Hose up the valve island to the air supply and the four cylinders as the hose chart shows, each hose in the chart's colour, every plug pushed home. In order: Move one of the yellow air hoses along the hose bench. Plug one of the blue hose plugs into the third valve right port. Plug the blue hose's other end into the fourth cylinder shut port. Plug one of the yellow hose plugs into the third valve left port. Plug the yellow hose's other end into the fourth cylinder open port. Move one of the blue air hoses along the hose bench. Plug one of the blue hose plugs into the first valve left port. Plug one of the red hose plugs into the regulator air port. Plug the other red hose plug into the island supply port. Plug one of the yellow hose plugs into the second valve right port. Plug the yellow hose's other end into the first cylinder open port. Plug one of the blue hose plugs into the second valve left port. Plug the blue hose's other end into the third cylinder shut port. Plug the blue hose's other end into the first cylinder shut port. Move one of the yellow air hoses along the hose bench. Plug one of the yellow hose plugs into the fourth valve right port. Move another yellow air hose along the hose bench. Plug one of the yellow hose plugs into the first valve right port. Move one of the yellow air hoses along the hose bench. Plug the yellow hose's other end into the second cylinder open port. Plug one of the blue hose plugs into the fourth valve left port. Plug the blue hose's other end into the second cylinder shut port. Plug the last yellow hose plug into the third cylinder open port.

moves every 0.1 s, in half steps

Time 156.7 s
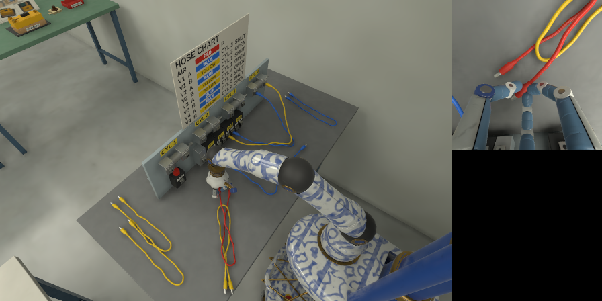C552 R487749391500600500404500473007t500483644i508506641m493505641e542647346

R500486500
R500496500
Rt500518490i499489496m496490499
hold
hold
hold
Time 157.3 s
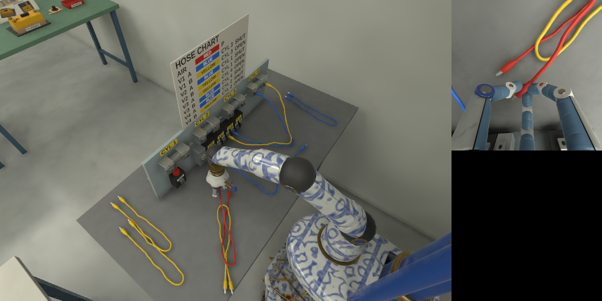C552 R487748391500600500404500473008t500483644i508506641m493505642e542647345

hold
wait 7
R498494500500498500500
R494486498500494500500
R484480496502484502500t500518489i500489496e500498492
R474478496504474504500e500500492
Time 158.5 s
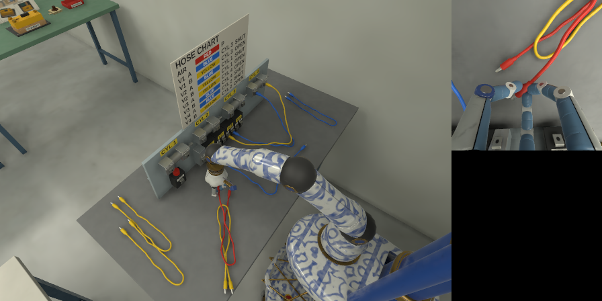C552 R485745391500600501406500467008t500483644i508506641m492505642e542646345

R462476494506460506500
R452472492506450506500
R444474490508444506500t500520488i497487495m500489497
R440478490510440506500t500522486i494486493m503487495
R442486494510444506500t500524484i492484491m506486493
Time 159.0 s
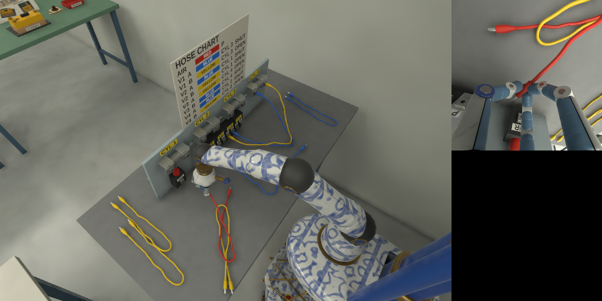C552 R471738389493600506431500427007t500484643i508506641m492505642e541648346

R448494498508454506500t500524485
R456504504506468504500t500521487m505485493
R464512508506478502500i493484491
R474518510504488502500
R482520510
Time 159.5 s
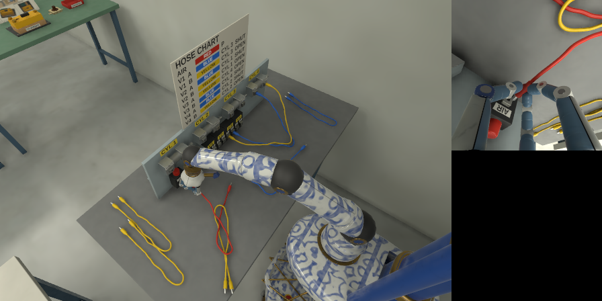C552 R460740390489599509455503411007t500484643i507505641m492505642e536655348

R490516508
R494508506
hold
Ri494484492m504485493
R500500500
